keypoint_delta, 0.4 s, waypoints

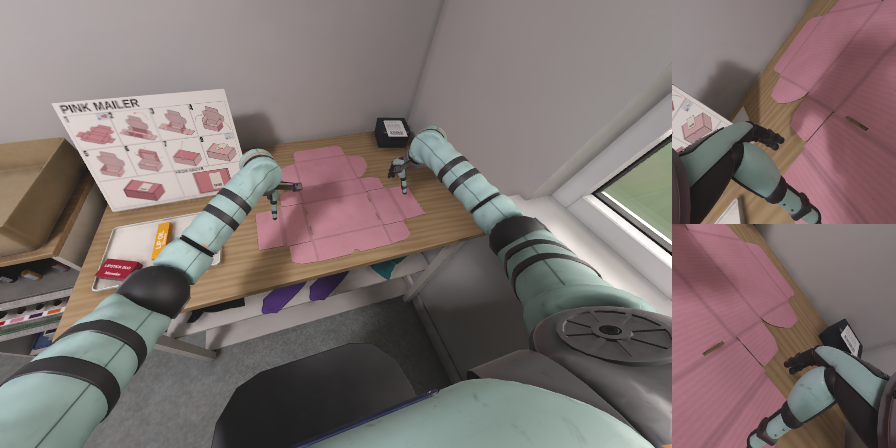R 221 515 553, 11 98 -14, -27 16 95, 81, tips 12 -10 103, 18 89 104, 3 89 105. L -172 516 442, -3 98 -17, 28 -16 -95, 81, tips 12 10 103, 18 -89 104, 3 -89 105. Base. Camera 1369, 3 81 59, 100 -3 0

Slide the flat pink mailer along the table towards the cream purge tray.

R500523499500501502500500502t500500500i500500500m500500500 L499521499501503507503499498t500500500i500500500m500500500 B500500500
